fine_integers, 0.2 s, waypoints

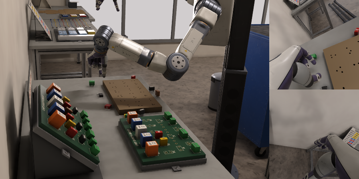R 614 -64 327, 0 0 -100, 100 0 0, 96, tips 15 -12 123, 21 106 124, 4 106 125, -13 107 122, -28 104 102. L 525 392 90, -8 -6 -99, -59 81 0, 15, tips 15 -26 124, 16 -69 125, 6 -44 74, -10 -40 66, -21 -39 60. Base. Camera 149 1815 554, 14 -93 -35, -99 -17 4
61375,-6377,32725,22218,22197,-22,9600,1494,-1202,12307,2111,10563,12425,395,10632,12533,-1255,10667,12163,-2814,10435,10223,52528,39234,9007,9451,-28951,458,1522,1516,-2582,12413,1551,-6856,12502,614,-4352,7382,-979,-4041,6613,-2144,-3898,5950,0,0,0

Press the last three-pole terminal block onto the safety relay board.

61418,-6309,32723,22226,22207,-11,9600,1492,-1200,12307,2112,10562,12425,393,10631,12533,-1256,10666,12164,-2815,10434,10224,56691,35385,8300,7279,-30145,172,1533,1518,-2591,12413,1541,-6823,12496,575,-4382,7262,-980,-4045,6629,-2154,-3902,5970,16,-15,2
